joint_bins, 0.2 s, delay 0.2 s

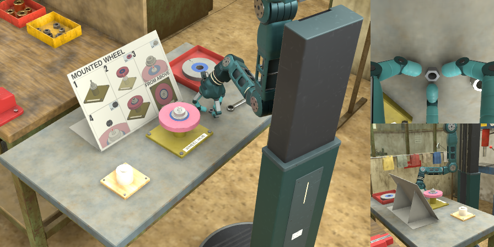R joints 12 -9 102 35 -73 115, 365 3 0, 0 0 -100, -66 -75 0, 33, tips 0 -26 136, 21 12 136, -21 12 135. Torso joints 813. Base. Camera -1026 1017 1392, 64 -41 -65, -53 -85 1

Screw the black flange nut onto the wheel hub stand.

128 128 128 128 128 128 40 128 129 128 126 127 128 130 127 128 128 128 128 128
